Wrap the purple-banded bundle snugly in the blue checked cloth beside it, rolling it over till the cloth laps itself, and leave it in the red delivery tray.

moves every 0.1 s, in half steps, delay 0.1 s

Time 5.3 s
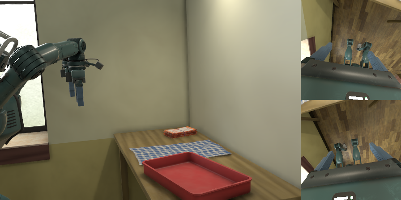C508 R428539563500600500524500403110e406496492 L403538639499600500525500403110e347495687

hold
B503500500
B510499499
B520498499
B531498498
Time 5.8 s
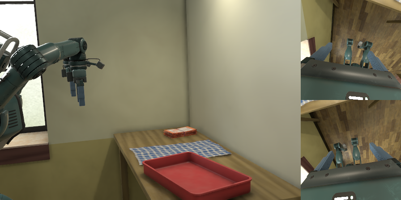C508 R433539563500600500524500403110e410496493 L408538639499600500525500403110e351495688

B541497497
B550497497
B556496497
B562496496
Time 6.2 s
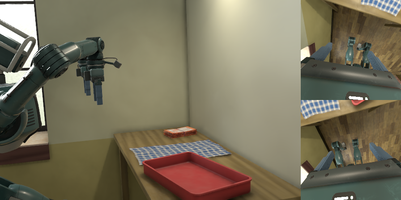C508 R454539566500600500523500403110e429496495 L430538643499600500524500403110e372495691

B566495495
B569495495
B569495496
B569495496
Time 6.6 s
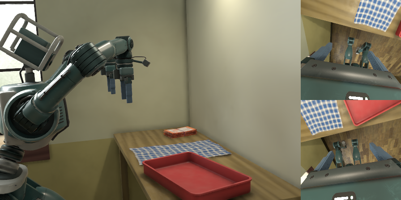C508 R483539570500600500522500402110e457496499 L460538646499600500523500403110e402495696

B567495496
B563495495
B557496496
B551496497
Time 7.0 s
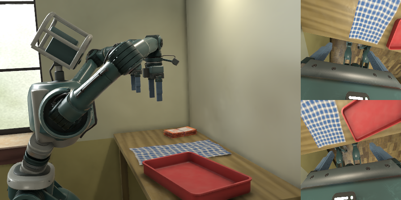C508 R507539572499600500521500402110e482496502 L485538649499600500521500402110e430495699

B543497497
B534497498
B524498498
B514499499
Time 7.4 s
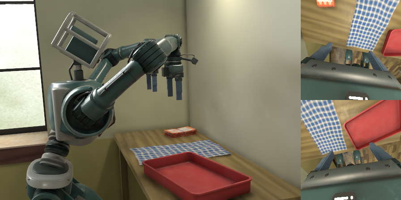C508 R522539573499600500520500402110e497496503 L500538650499600500521500402110e446495701

hold
hold
hold
hold
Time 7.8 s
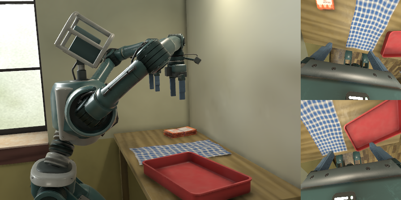C508 R523539573500600500520500402110e498496504 L501538650499600500521500402110e448495701

hold
R522516499 L510512519500498500500
R547534496 L521524539500496500500
R573552498 L534540561500492500500
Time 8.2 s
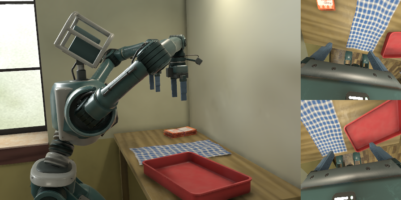C508 R527542573500600500520500402110e500498504 L503541654499600500522500402110e448498703

R585562495 L541546574500490500500
R591566496e530532520 L544552578500490500500e499532522
R587564495e527530524 L544558578500492498500e500530518
R571550495e522526519 L540562576500492498500
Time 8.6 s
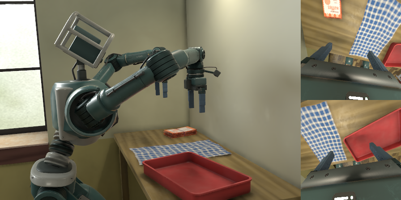C508 R546556572499600500520500402110e507505508 L512552670499600499528500404110e448505708

R549536496 L539566572500492498500
R524516499 L538570567502492500500
R508506499 L536574565502492500500
L534578561500492500500
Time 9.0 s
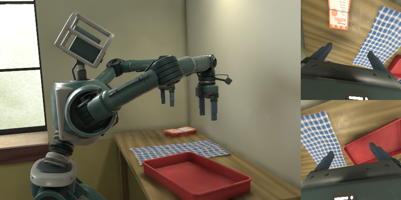C508 R552561571500600500520500402110e509508510 L521569686499600500535500406110e450512710

L533582559500494498500
L531584557500494498500e518528502
L531582555500494498500
L529582552500494500500
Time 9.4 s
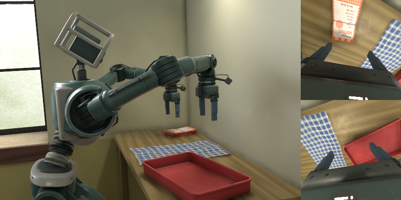C508 R552560571500600500520500402110e509508510 L527584697500600500538500408110e454519711

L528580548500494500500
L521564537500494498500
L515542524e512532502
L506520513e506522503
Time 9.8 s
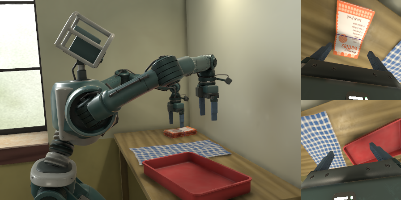C508 R552560571500600500520500402110e509508510 L531599705500600500542500409110e458526711

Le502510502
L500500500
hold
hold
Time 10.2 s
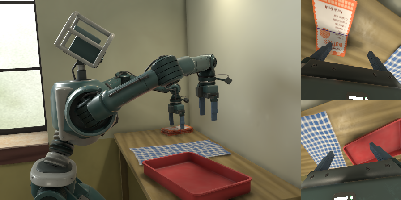C508 R552560571500600500520500402110e509508510 L531599706500600500542500409110e458528711

L508502517
L514508532
L514526532500498500500
L511538524
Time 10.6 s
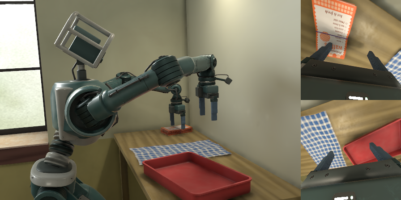C508 R552560571500600500520500402110e509508510 L533601711500600500542500409110e460530710

L506540513
L503536504500500500471
L500534502
hold
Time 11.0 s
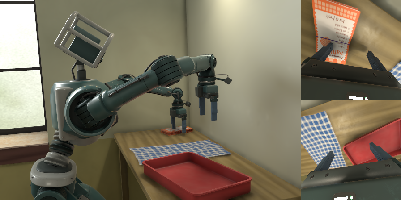C508 R552560571500600500520500402110e509508510 L534606713499600502543502410097e462532709

hold
hold
hold
hold
R502500502
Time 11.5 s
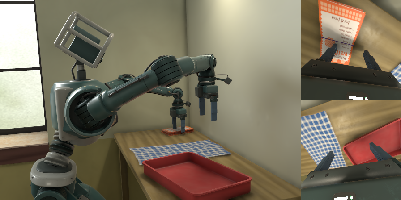C508 R552560571500600500520500402110e509508510 L534606713499600503543503410081e462532709

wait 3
L499520496494502499514
L499518496494502499528
L499516496
L497512504494500497520
L496498503
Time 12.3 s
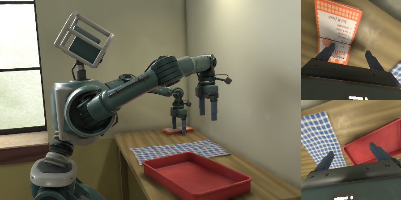C508 R552560570500600500520500402110e509508510 L535605712499600502542502409103e462532709

L496484501
L494468497
L493460495
L494474497
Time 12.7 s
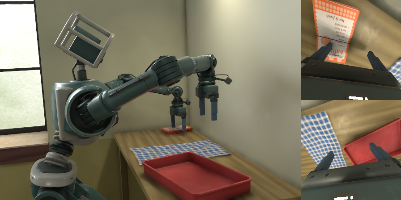C508 R552560571500600500520500402110e509508510 L534601712500600500542500409110e460530711

L498492500
hold
hold
L498500518
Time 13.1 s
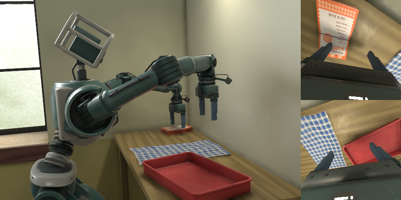C508 R552560571500600500520500402110e509508510 L533599712500600500542500409110e459529711

L495502540
L490504559500502500500
L489510565
L491524549
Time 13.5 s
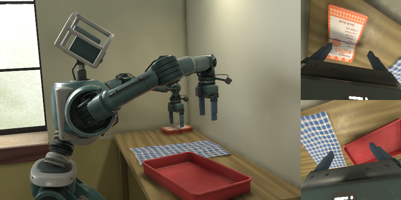C508 R552560571500600500520500402110e509508510 L531600724500600500541500409110e458531712

L497540526
L499542508
L502534502502500500471e509506495
L502518500
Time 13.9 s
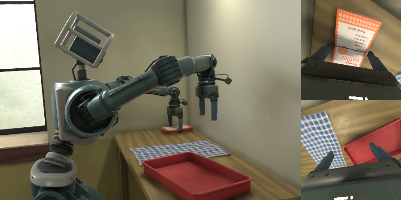C508 R552560571500600500520500402110e509508510 L531608726500600500541500409110e459534711

L500506500500500500500
hold
hold
hold
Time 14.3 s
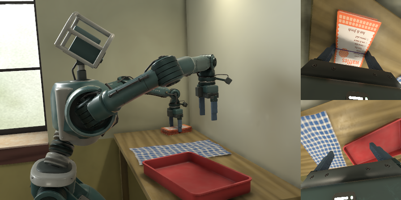C508 R552560571500600500520500402110e509508510 L531608726500600500541500409082e460534711

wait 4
L500502500
hold
hold
L499478490
L497454475500498500500
L499442443500484500500
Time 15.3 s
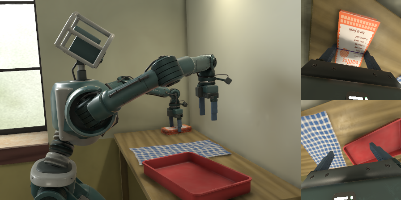C508 R552560571500600500520500402110e509508510 L531604724500600500542500409082e458532712

L497450415500470500500
L497470397500460500500
L496488391500454500500
L497498387498454500500e514478488
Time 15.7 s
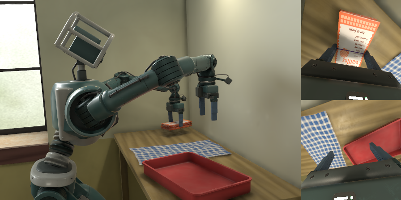C508 R552560571500600500520500402110e509508510 L530597703500600501564500424082e457527712

L497500387498454500500
L497498387498452500500
L495498386498452500500
L497498387498452500500
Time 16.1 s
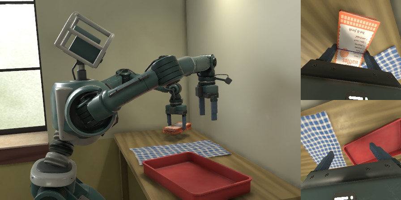C508 R552560571500600500520500402110e509508510 L529597682500600500584500446082e462523707

L497498387500454500500e541478461
L497500387500454500500e546478454
L495500386498452500500e545476449
L495498386498452500500
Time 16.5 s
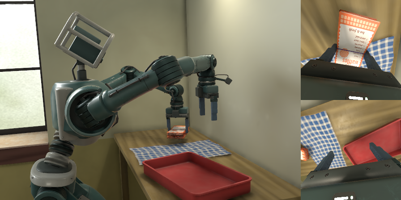C508 R552560571500600500520500402110e509508510 L528597655500600500598500482082e471518698

L497498389498454500500
L498506393498454500500
L497518403498456500500
L498530427500472500500
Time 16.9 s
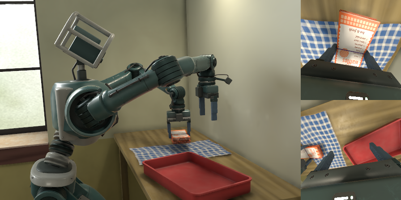C508 R552560571500600500520500402110e509508510 L528598635500600500599500511082e481516685

L498538451500488500500
L500542472
L498540482498500500528
L499524490
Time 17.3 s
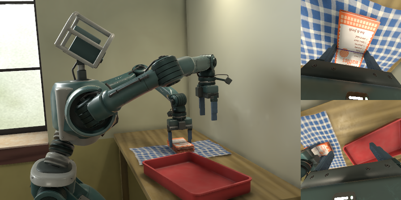C508 R552560571500600500520500402110e509508510 L528606625500600500598500520082e486520679

L501508496500500500500
hold
L500500502
hold
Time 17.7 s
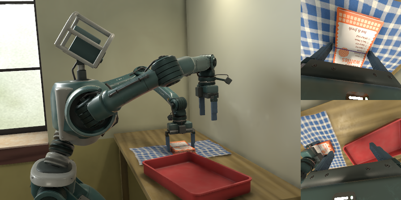C508 R552560571500600500520500402110e509508510 L528608624500600500598500520110e486521679

hold
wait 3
L500498500
hold
hold
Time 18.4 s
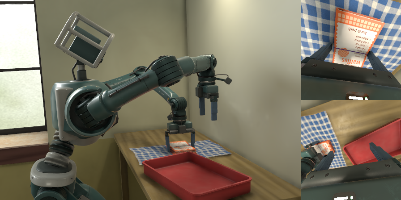C508 R552560571500600500520500402110e509508510 L527608625500600500598500520110e486521679

hold
L500476500e494482499
L502450502500502500495e490470501
L511438509502512498500
L523446521506526497489
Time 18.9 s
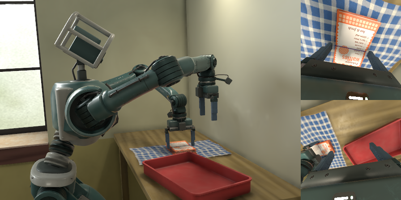C508 R552560571500600500520500402110e509508510 L528600625501600500599499517105e484516679

L540468535509544493500
R502504502500500500492 L550492547511556491489
R512518518501500496500 L556506552513560492500
R526536536503500490480 L556508550515562492488
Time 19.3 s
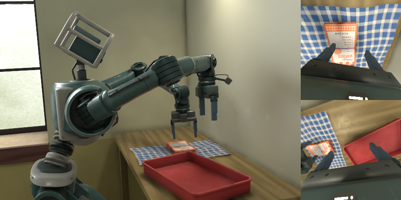C508 R552561571500600500520500402104e509509511 L537596633506600505599494485085e484517681

R537554553504500486500 L556506550513562492500
R546568565504500482481 L556506550513562490489e499510508
R551574571504500482500 L558506550513562490500
R551574571505500480481 L558504548513562490489
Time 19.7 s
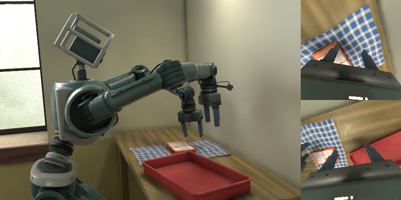C508 R562575585512599503520500402074e514514521 L550597645518598510578492438065e484520683

R551574571507500481500 L557506546513562492500
R551574573507500481482 L557506546513562492489
R551574571505502480500e511540572 L557504546513560490500
R548568567505502480490 L551504543511556491496
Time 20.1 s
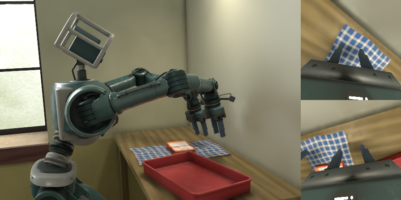C508 R573591600525597506520501402047e518523536 L562599655528596509543495410045e484525685

R537552553504500484500 L538504533509544493500
R526538536503500490500 L525502522507530495500
R514518520503500494500 L513500510504516497500
hold
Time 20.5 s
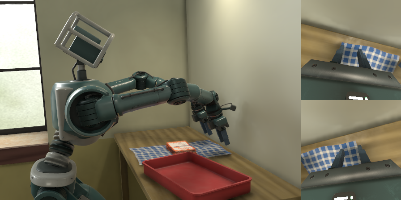C508 R578599608532594508520501402041e518530545 L568599660533594506521499402041e484528687

hold
hold
hold
R502504498 L500504500
R508520499 L501522504
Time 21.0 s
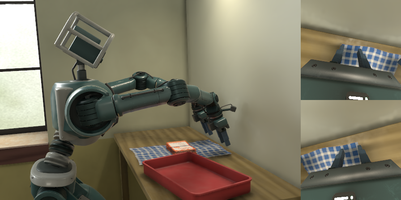C508 R579600608533594508520501402041e518530545 L568600660534594506520499402041e484528687

R512540500 L505540511
R512546500 L505546511
R510540499 L503542508
R506530501 L501530504
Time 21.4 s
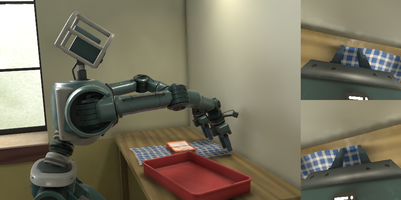C508 R581608608533594508520501402041e519535547 L569608662534594506520499402041e485533686

R502524500 L500524502
R502516498 L500516500
R500514498 L500516500
hold
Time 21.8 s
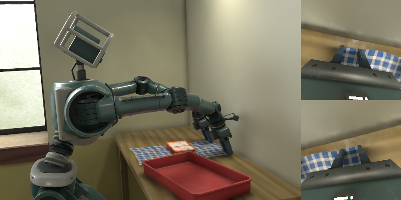C508 R581610608534594508520501402041e519537548 L569610662534594506520499402041e485534686

R500512500500500502490 L500514500498500502490
R499512504 L501514496
R499512508500500502490 L501514492498500502490
R496512514502500502490 L502514488
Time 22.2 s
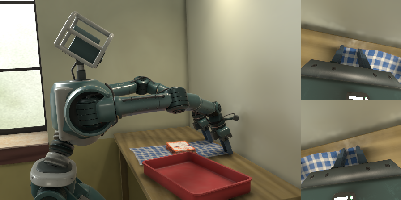C508 R582610609534594507520500402025e518537548 L569610661534594507520499402042e485534686

R496512514502500502490 L502512484
R496512514502500502490 L502512484498500502490
R496510514500498502490 L502512488498500502490
R496510512500498500494 L502512488498500502490
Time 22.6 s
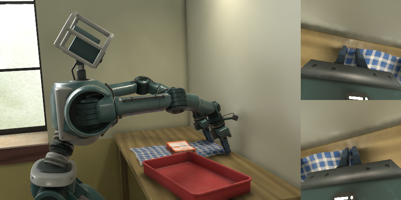C508 R581610611534594508520501402006e518538550 L570610659534594506520499402019e486534685

R494512511502500500495 L501512490498500502490
L501512492498500502491
R497512504 L499512496500500502494
hold
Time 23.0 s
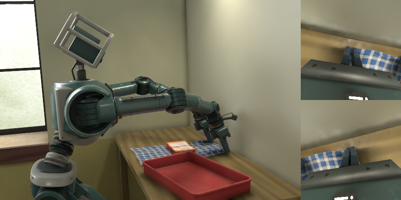C508 R581610612534594508519501402002e518538551 L570610658534594506520499402003e486534684

hold
R488486502 L490490499
R476458499 L478464495
R463424493 L465430491
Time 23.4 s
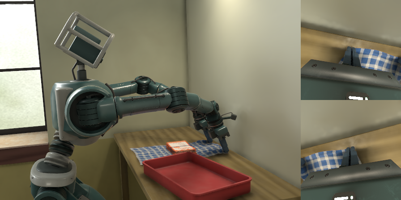C508 R579606612533594508520502402002e518534549 L568607658533594506520499402003e485532685

R447410489 L451412488
R433412487 L437416486
R423420484498500502500 L427426486
R412436480 L416438483
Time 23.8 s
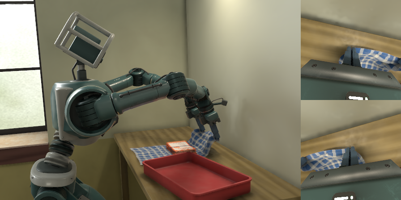C508 R566588609534594508520502402002e517519539 L556590655534594506520499402003e477520693

R402452477 L408454482e449456536
R394474476 L402474481e449466534
R392494478e482458467 L398494480e453478532
R394522478 L398520480e462494529
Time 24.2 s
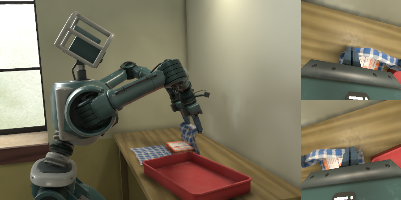C508 R544581605533594508520502402002e513509530 L535583651534594506520499402003e466513700

R400544479 L406540482500500500500e473504525
R416568481 L419562483e488516517
R433578485500500500500 L437574486e500524512
R453572490 L457568490e509526505
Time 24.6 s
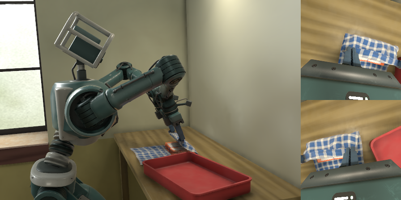C508 R525596601533594508520502402002e513509530 L517597647534594506520499402003e463516704

R473552494500500500528 L474548495500500502527e507520505
R489528492 L488526502e501512504
R500510486 L494510511e493508507
R504498482 L498498518e484500512
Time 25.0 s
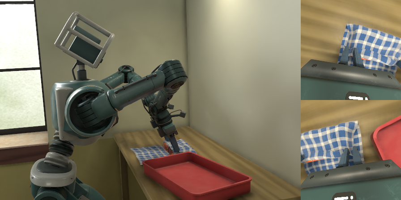C508 R522601599534594508520502402022e514512531 L514601647533594506520499402024e464519705

R505496480 L495496520
L498498514
R501498496 L499500506
hold
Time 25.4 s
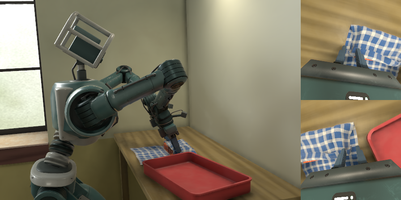C508 R523600597533594508520502402030e514512528 L514601650533594506520499402030e461519707

hold
R499490496497512510503 L500488502498486502507
R497478492495526520509 L500476502494472503518
R497466490494540527500 L500466502489456505500
R498462488494548533505 L498462498489444509517
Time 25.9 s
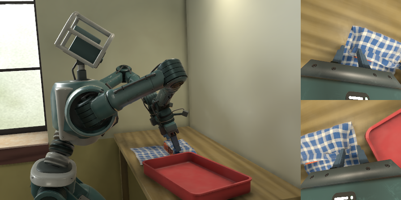C508 R522597595525597502507501400039e514511527 L514598651531595507533496406047e461518707

R501460492493554537500 L501466492487440510500e515478480
R507460495493556537506 L506472485487438508515
R510464499493554537500 L511482477487438508500
R514468504493554539506 L516488472487438508514
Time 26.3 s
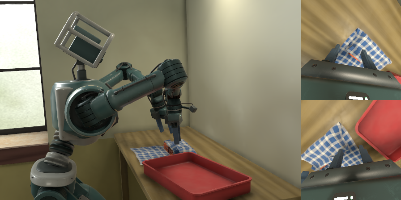C508 R524588594494600493464491407051e514512527 L515590648519598510575492434072e465514702

R521470509493554539500 L519496464487440508500
R527472512493554537505 L522502458487440508514
R530476514493552535500 L522504454487438510500e540498457
R530478516494550533500 L524504455487438510514
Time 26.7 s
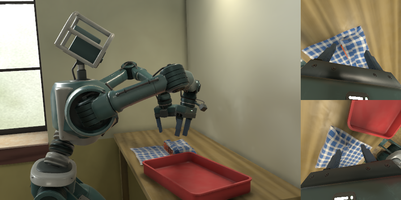C508 R528582596467594495439475425062e516518532 L519590641510599508595493469095e473514694

R524484515494538527500 L522504456489442509500
R517490510496524518500 L520504458489446507506
R507496505499512508500 L516502468491458505500
R502498500500504502503 L511502479494472503500
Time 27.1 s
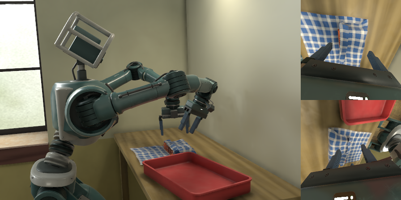C508 R533579598451587502428460443062e517522536 L523591631501600502599499511110e479515687

L505500491496486501500
hold
L500500500
hold
